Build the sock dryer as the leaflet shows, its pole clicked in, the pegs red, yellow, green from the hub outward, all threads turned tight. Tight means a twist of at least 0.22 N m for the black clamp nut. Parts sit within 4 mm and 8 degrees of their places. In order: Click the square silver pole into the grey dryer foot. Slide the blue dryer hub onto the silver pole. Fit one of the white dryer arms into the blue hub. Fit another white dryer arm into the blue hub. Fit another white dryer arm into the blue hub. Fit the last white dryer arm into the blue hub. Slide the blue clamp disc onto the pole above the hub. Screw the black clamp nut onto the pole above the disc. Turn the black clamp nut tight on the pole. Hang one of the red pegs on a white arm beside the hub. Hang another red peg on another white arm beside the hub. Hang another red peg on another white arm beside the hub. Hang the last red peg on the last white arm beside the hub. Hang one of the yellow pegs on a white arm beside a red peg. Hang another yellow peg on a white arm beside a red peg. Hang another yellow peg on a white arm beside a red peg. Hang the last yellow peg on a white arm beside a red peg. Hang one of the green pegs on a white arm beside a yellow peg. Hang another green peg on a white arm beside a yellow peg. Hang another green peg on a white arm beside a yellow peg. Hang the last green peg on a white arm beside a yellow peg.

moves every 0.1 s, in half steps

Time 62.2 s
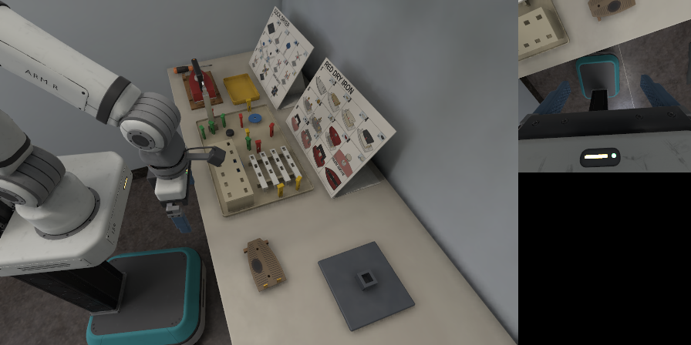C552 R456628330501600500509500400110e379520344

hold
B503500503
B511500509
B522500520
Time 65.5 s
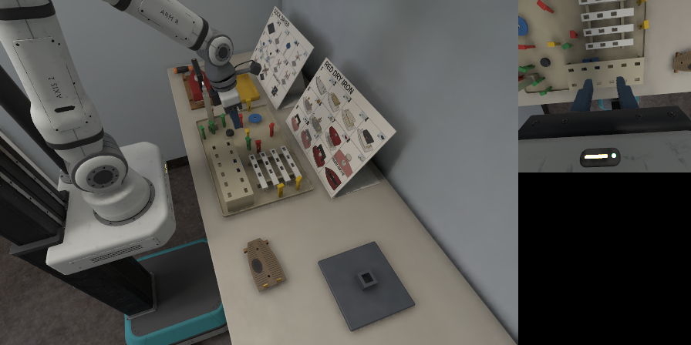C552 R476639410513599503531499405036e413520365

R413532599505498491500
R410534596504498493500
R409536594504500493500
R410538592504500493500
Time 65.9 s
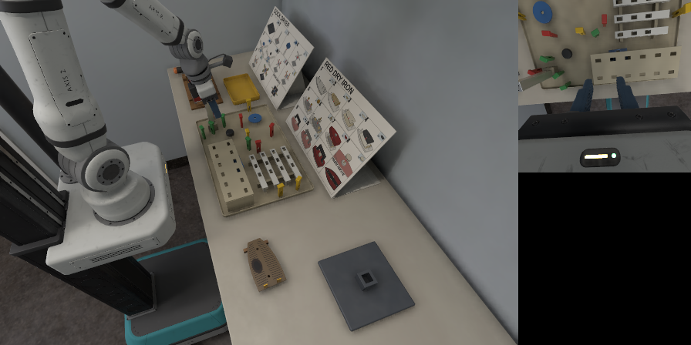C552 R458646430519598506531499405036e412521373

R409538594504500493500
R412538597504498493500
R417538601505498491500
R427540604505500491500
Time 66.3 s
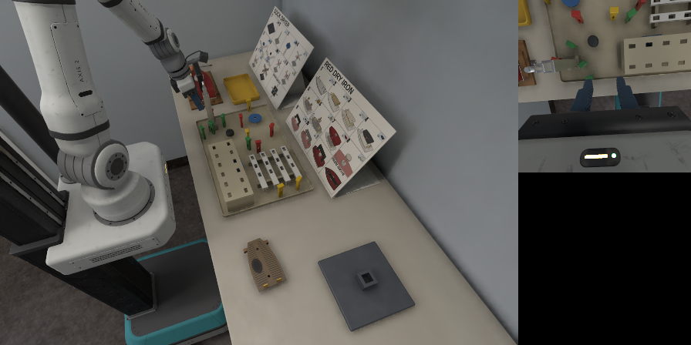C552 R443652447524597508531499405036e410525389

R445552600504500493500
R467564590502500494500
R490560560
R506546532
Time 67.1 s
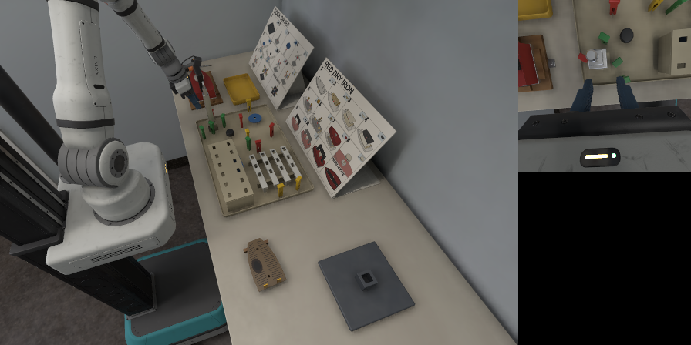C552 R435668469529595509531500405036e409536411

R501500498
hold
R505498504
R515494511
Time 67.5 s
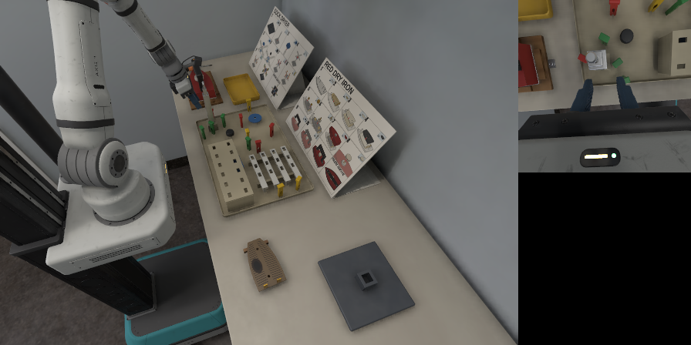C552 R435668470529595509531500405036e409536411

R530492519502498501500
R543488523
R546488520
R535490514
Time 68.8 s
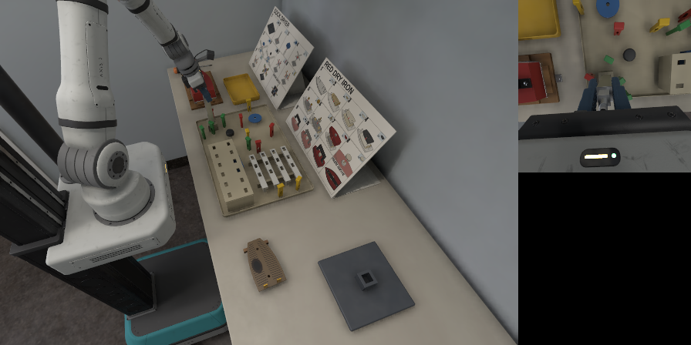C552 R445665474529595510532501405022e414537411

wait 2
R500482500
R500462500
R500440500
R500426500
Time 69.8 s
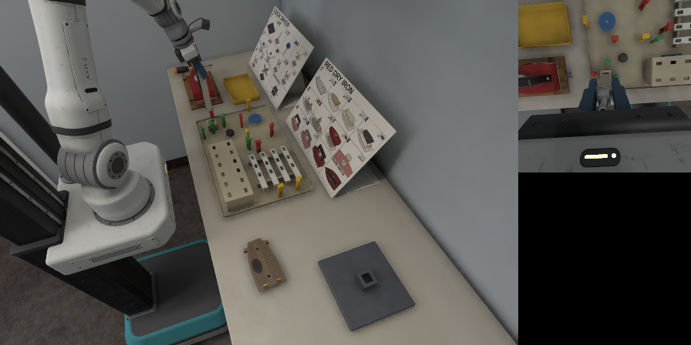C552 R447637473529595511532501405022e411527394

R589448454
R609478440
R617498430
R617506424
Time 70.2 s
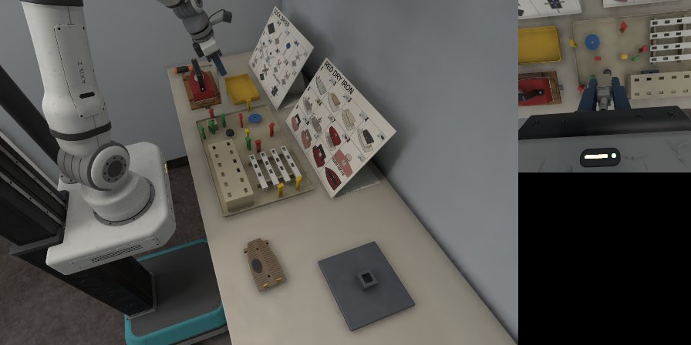C552 R465631463529595510532501405022e415525385

R612508418
R608510412
R604508406
R599508403
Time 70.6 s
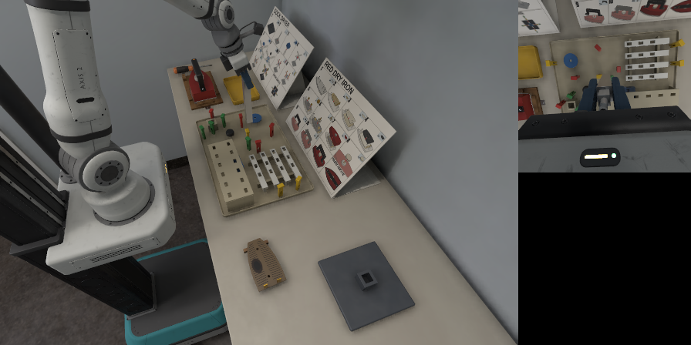C552 R487632445529595511532501405022e422524379

R592510396
R587510392
R583510387
R576510382
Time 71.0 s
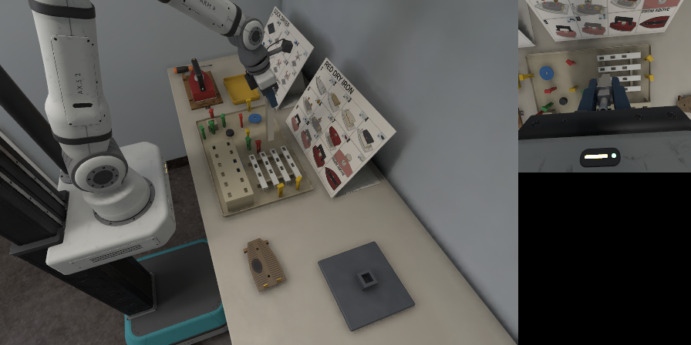C552 R507634421529595510532501405022e427524373

R568510380
R562510375
R556510373
R555510371500502500500
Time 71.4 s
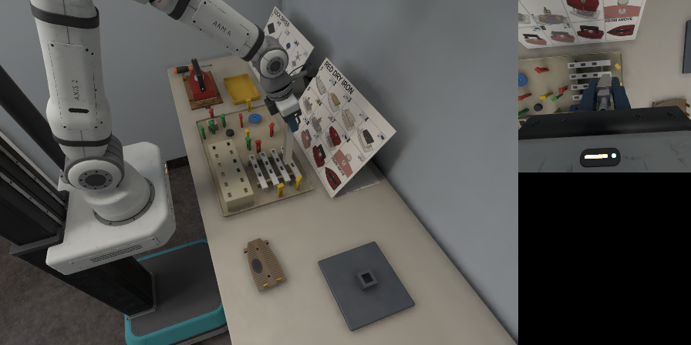C552 R520636395529595510532500405022e432525366

R555510371
R556510371
R560510375
R563512376
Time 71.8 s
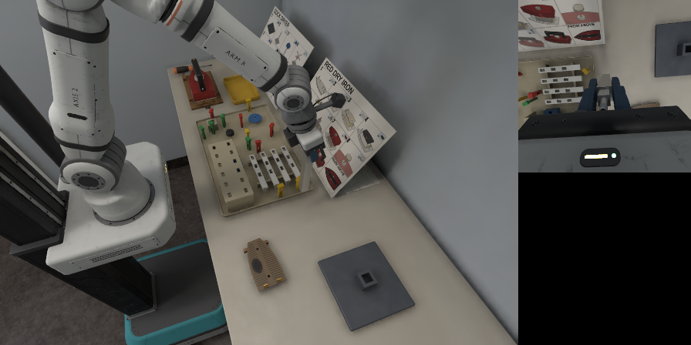C552 R531638369529595510532501405022e439527358

R567512379
R570512380
R574512382
R578512383
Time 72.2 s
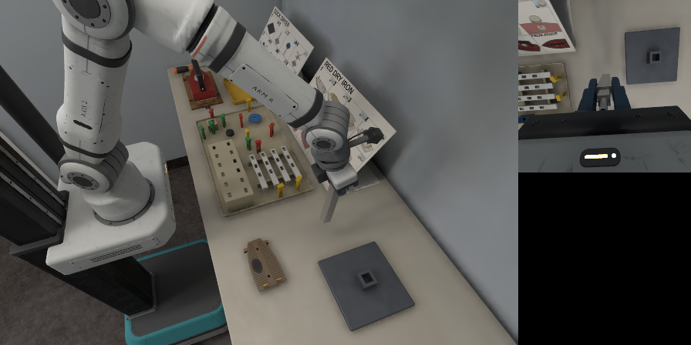C552 R544640344529595510532501405022e451533348

R583512387501500498500
R584512391
R582516395
R575522403
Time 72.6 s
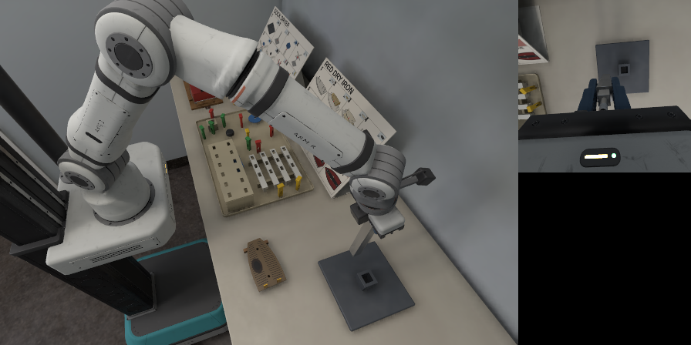C552 R560643321529595511532501405022e464544337

R555530432
R532530462
R511518487
R503506497
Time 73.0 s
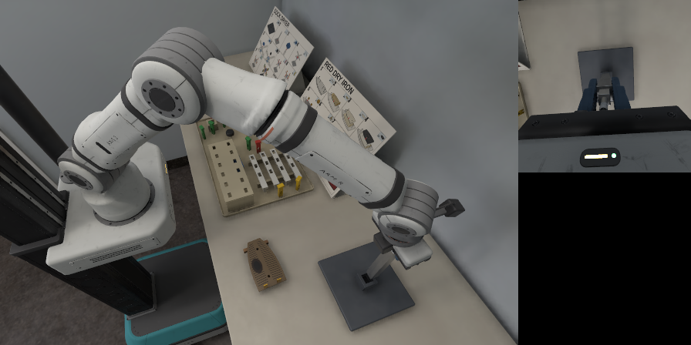C552 R568648310529595510532501405022e472553331

hold
hold
hold
hold
R497498501
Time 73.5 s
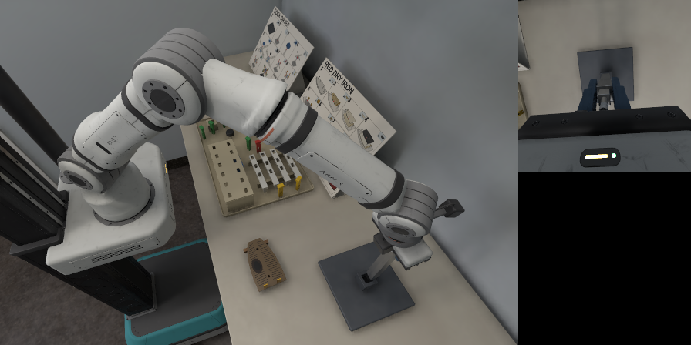C552 R568649310530595510532500405022e472553331

hold
hold
R500498500
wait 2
R498508499499500502500
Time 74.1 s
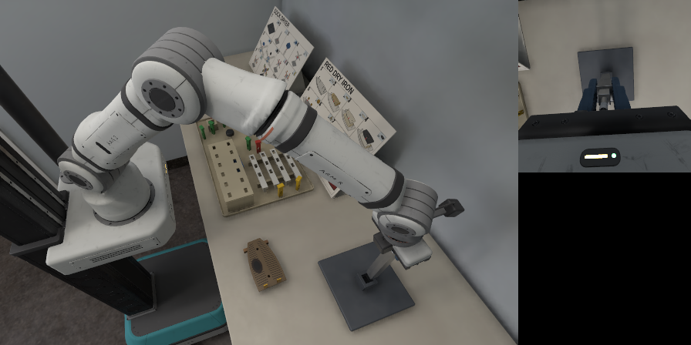C552 R568648311529595510532500405022e471552331

R498516499
R498520499499500502500
R496518499497500501500
R496512499
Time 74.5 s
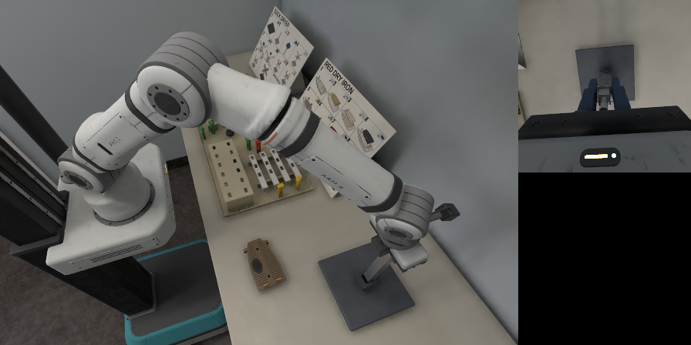C552 R568652310528596509532500405022e473554331

R498504499499500502500
hold
hold
R500504500
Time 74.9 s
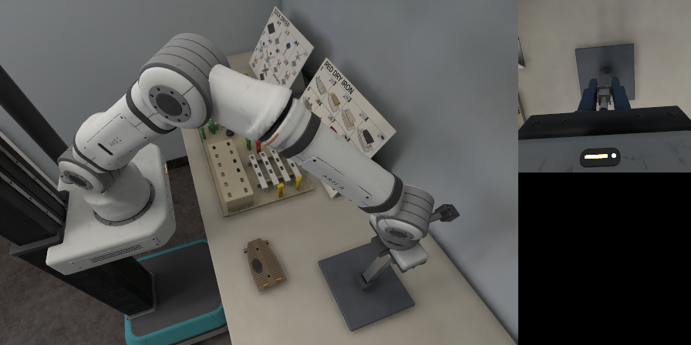C552 R568653310527596509532500405022e473554331

R500508500
R500512500
R498510499
hold
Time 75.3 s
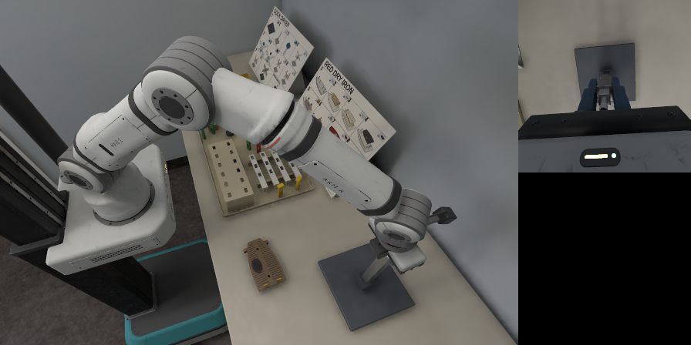C552 R567655310527596509532500405022e474555331

hold
hold
R500512500
R500524500
R500530500
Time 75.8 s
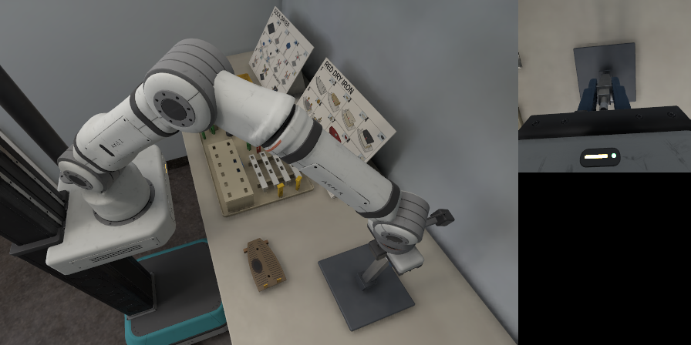C552 R568657310527596509532500405022e474556331

R500526500
R498524499
R500520500
R500516500
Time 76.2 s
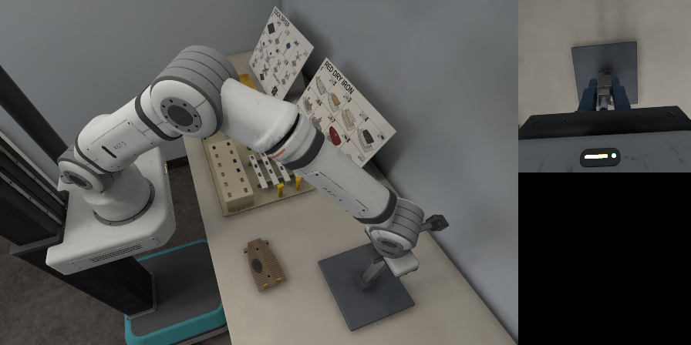C552 R567661310528596509532500405022e476558330

R500522500
R500524500
hold
hold
R503514499
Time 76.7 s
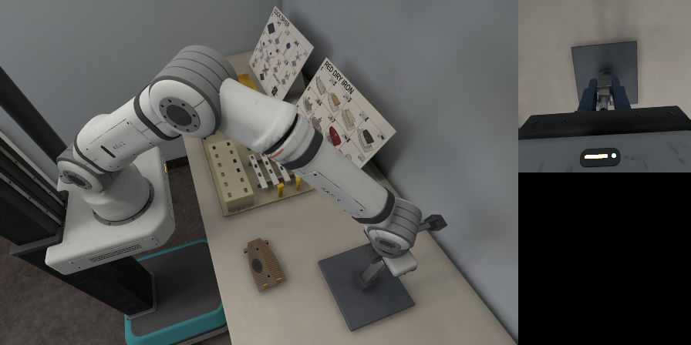C552 R567662310528596509532500405022e476558330

R503508499
R503500499
R503494499
R503492499
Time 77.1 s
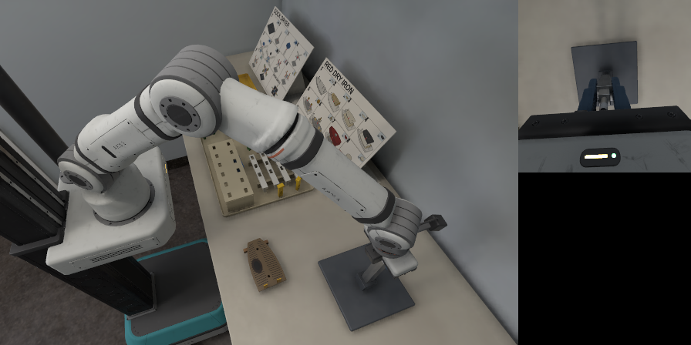C552 R567662310528596509532500405022e476558330

hold
hold
R500498500500500500500
hold
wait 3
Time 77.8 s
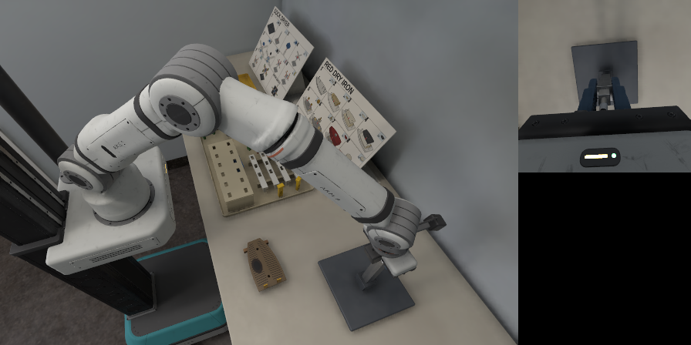C552 R567662310528596509532500405022e475557330

R503500499500500500511
hold
hold
hold
hold
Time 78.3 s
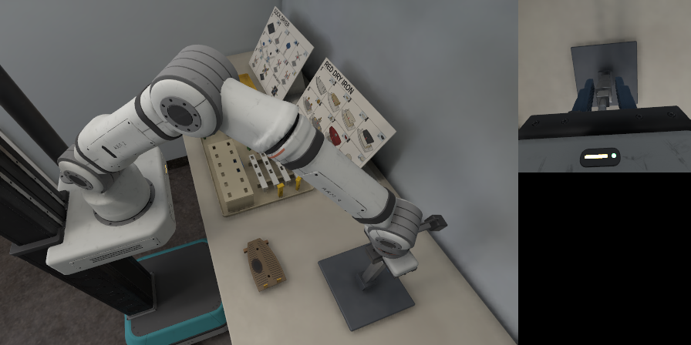C552 R567662310528596509532500405033e476558330

hold
hold
hold
R500478500
R502452501
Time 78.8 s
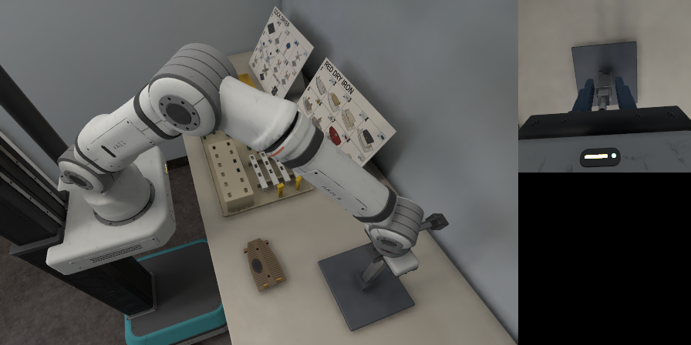C552 R567659310528596509532500405033e475557330

R502418501
R500396500
R496388505499496502500
R489400515499488504500
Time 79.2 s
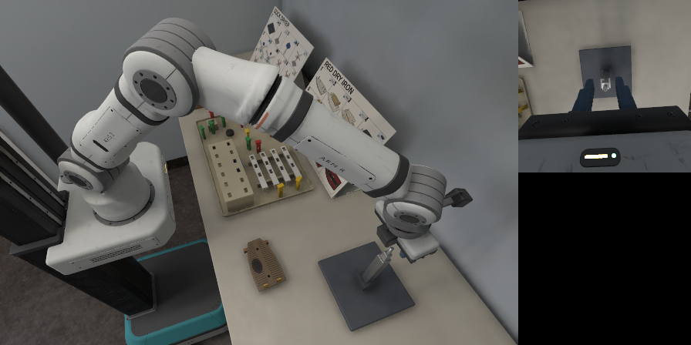C552 R567639311527596509533499406033e469550332

R469438540496470507500
R451478564492452510500
R433516585491436514500
R425540595493428514500
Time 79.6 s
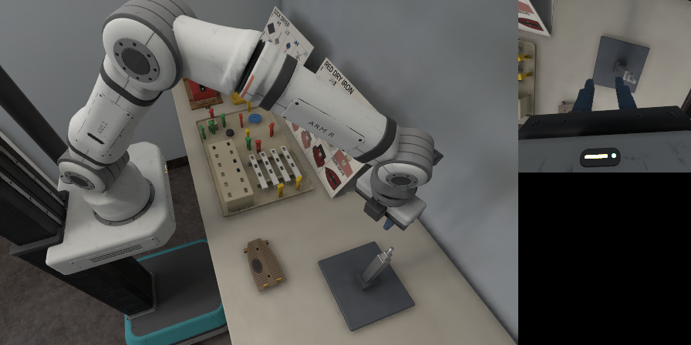C552 R556636325516598512565499424033e464544338

R422554598495424515500
R422558598497424514500
R422558598502424513500
R420556598506424513500
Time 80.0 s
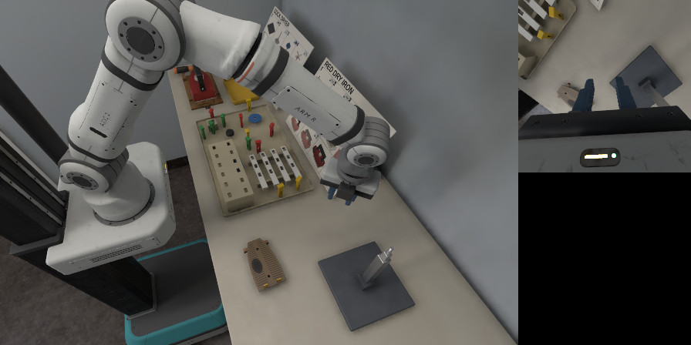C552 R541648346499599515595505468033e463541346

R420556598508424513500
R422556598511426512500
R422556598515426511500
R423554596520426511500
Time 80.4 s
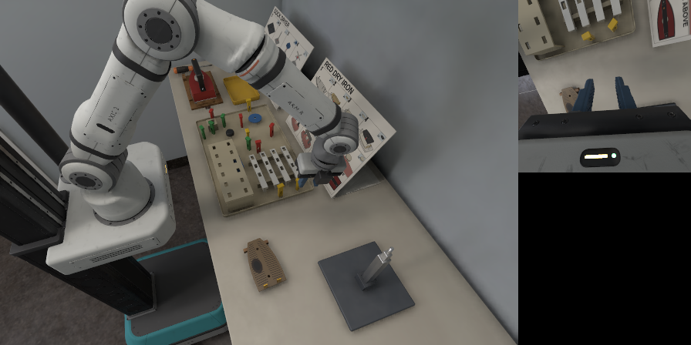C552 R526660366482597518597514522033e465542355

R423554596522426510500
R422554598524428510500
R422554598527430509500
R425556595528432510500
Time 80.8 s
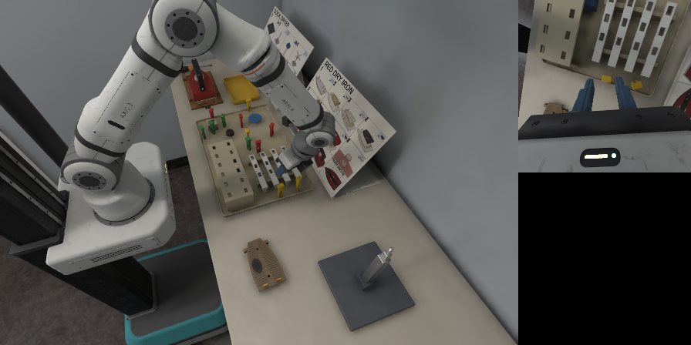C552 R510671387466592520572511568033e469547364

R433556585529438508500
R441556573527448507500
R460548548520466505500
R478538526512482502500
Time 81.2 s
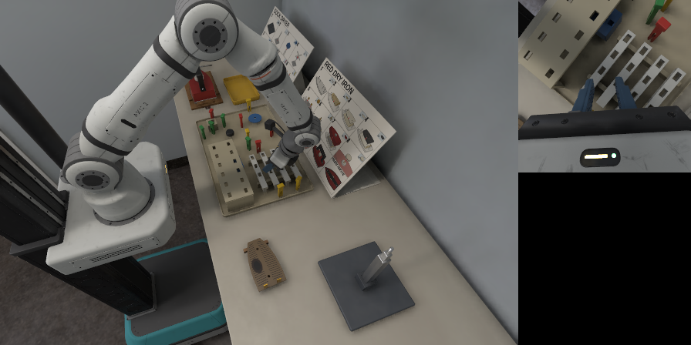C552 R500682400456587522546501589033e474554374

R494522511
hold
hold
R499498497
R499498497500502500540
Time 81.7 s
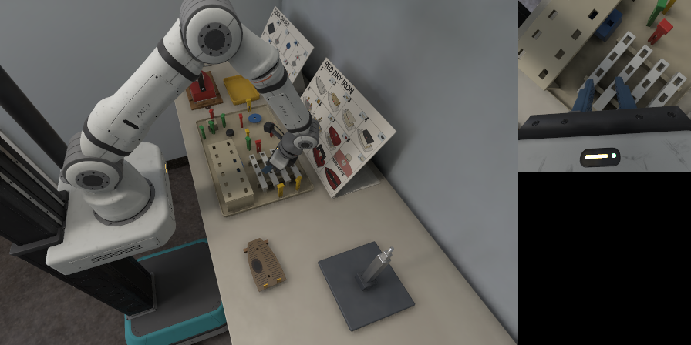C552 R500684401455587522545500589033e476556375

R497498503493510502540
R493494508484522503540
R484490516469542504535
R478486522458562507500
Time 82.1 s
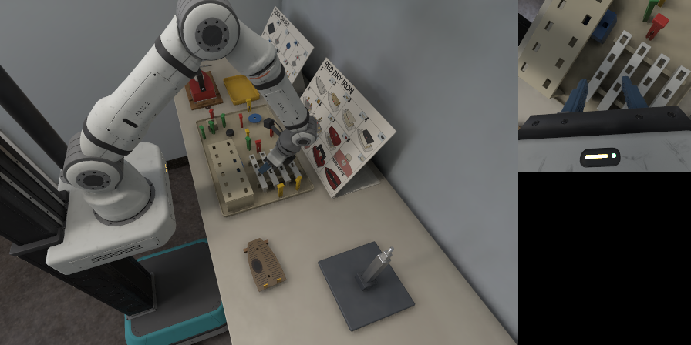C552 R498683402457588520558511580058e474554376

R474486527451574507500
R474486527451578507500
R473488524450580504500
R473488524451580502500
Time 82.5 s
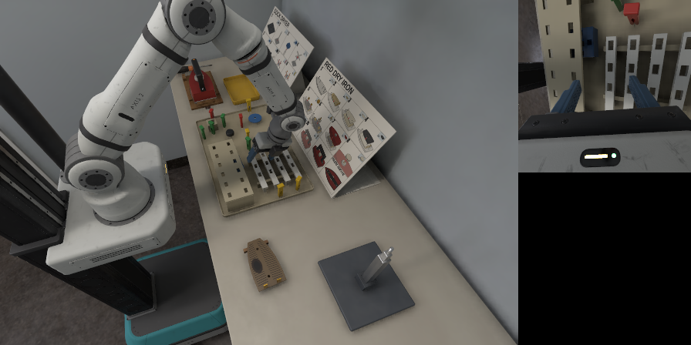C552 R493680408461591512589534531075e468550382

R472490526452580498500
R472492526454582497500
R472496526455584495500
R472500526456584493500
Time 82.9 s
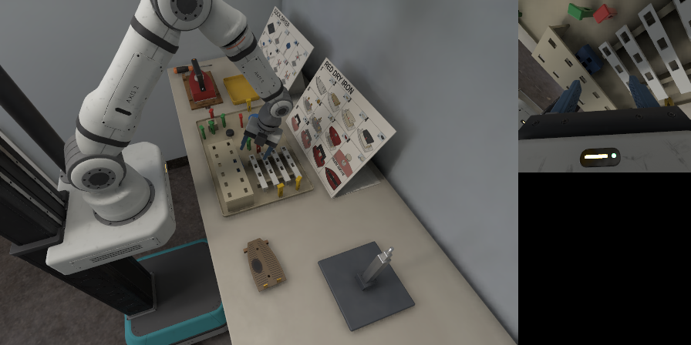C552 R488678413466594504590534475075e461546388

R472506526458584492500
R471512524459582490500
R471526522461578489500
R472540520466570488500
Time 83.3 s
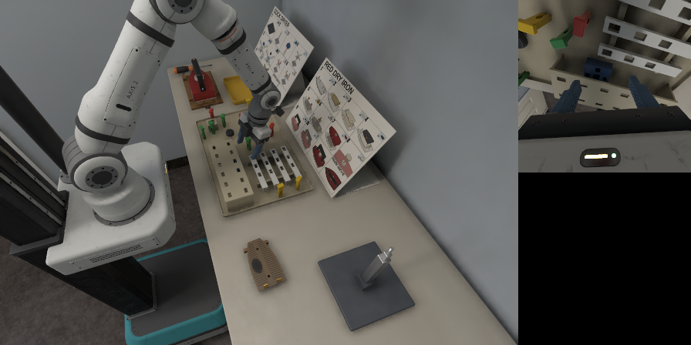C552 R482680418470595494560514421075e458547395

R479544512478548490500
R488538504491524495500
R496522501498508499500
hold
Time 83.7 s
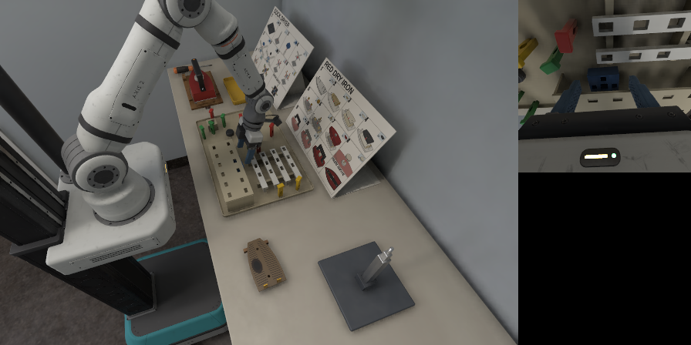C552 R479689420473596490535500406075e459551400

R500500500500500500500
hold
R498502499
R496512499
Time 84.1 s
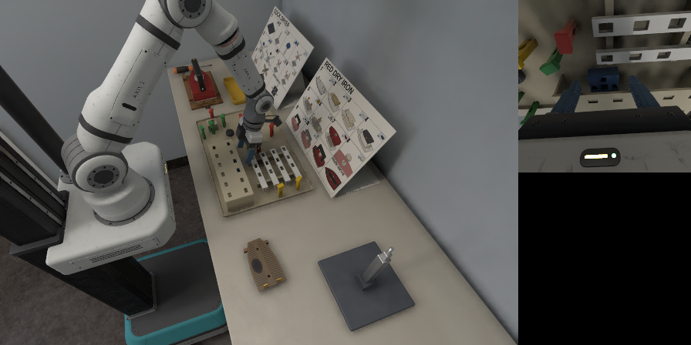C552 R479689421473596490535500406075e460551400

R490526499
R484542497
R482552496
R487546495
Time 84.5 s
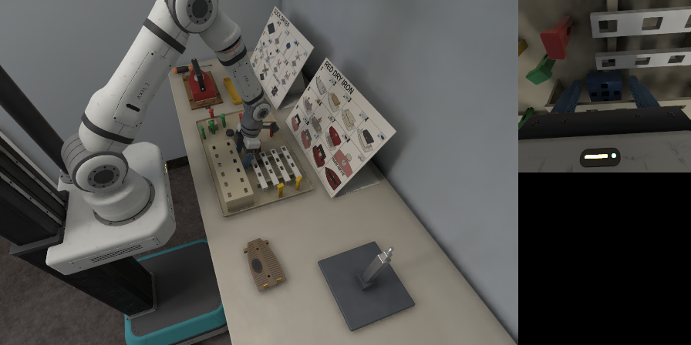C552 R476697420472596490535500406075e462556403

R492532497
R496514499
hold
hold
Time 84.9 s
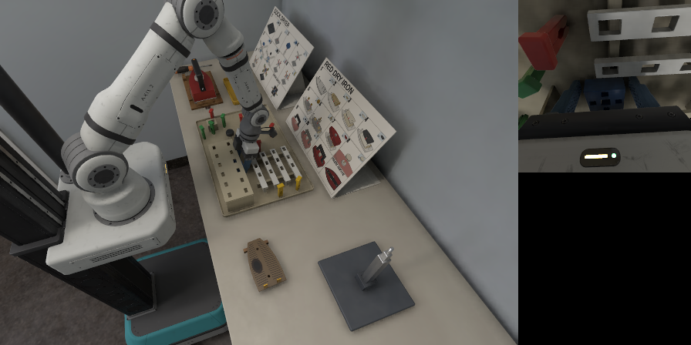C552 R475701420472596490535500406075e464559405

R501500498500500500460
R501500498500500500460
R500500500500500500460
R498500499500500500460
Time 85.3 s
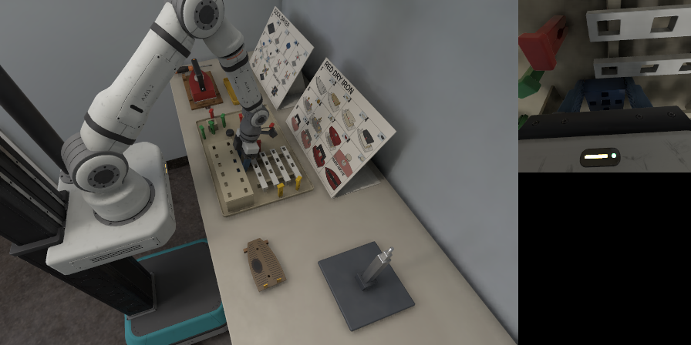C552 R475701420472596490535500406060e464559404

R498500499500500500460
R500500500500500500490
R500500500500500500490
R500500500500500500490
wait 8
R508494503502500494500
R513488505505500487500
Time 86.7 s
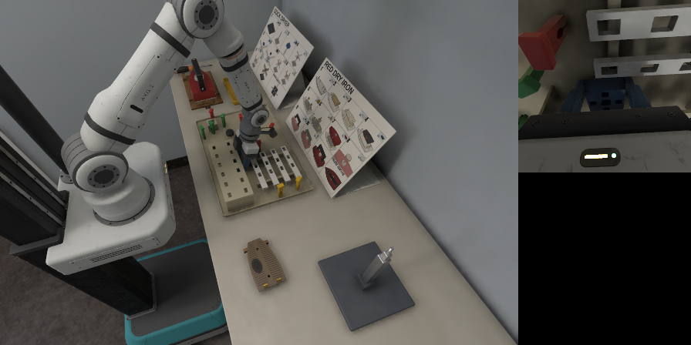C552 R475701420473596490535500406059e464559404

R516480503508500477500
R515476499510500472500
R512472496511500468500
R512472496511500468500
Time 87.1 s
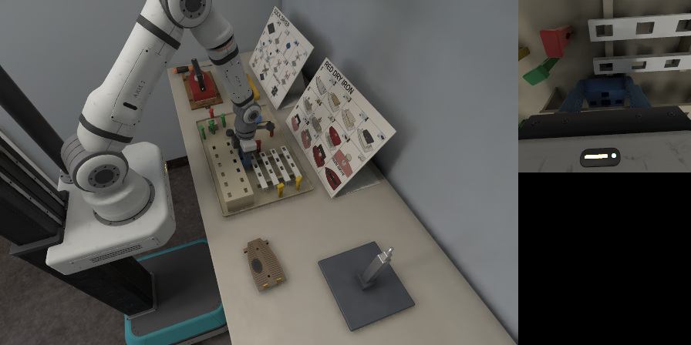C552 R478697420489599495535499406059e458551402

R515476494508500475500
R521482494505500485500
R527486494503500492500
R527488496501500496500
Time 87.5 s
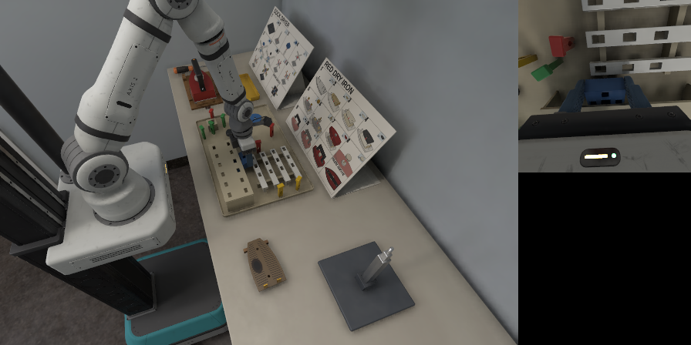C552 R483692419505600501535499406059e455547398

R526488498501500496500
R527488501
R528486503501500496500
R527486503
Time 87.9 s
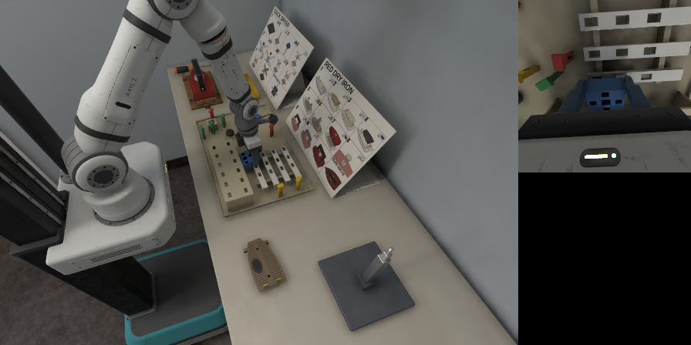C552 R487690418506600501535499406059e455546396

R525484502
R523482501501500498500
R515478499
R509472492
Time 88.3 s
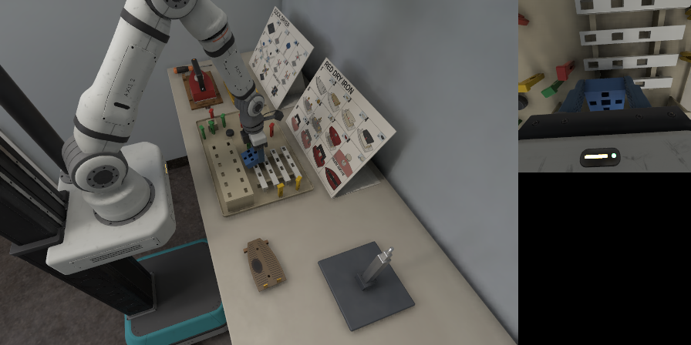C552 R493686419508600502535499406059e455544394

R512464483498494499500
R524458468496484499500
R543450441492470499500
R563444416487460500500
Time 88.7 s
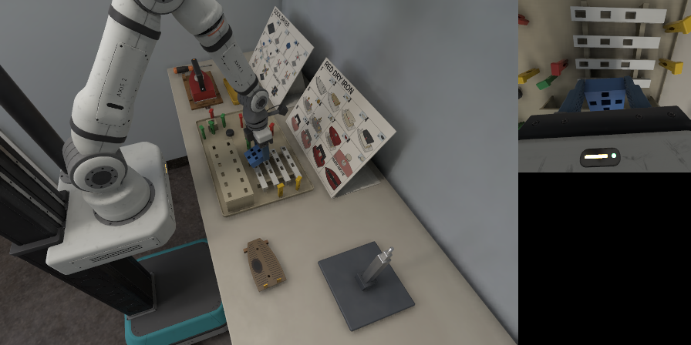C552 R496679414509600501542497409059e452539387

R576442401487454502500
R579442398485450501500
R579442398484448503500
R580442396484448503500
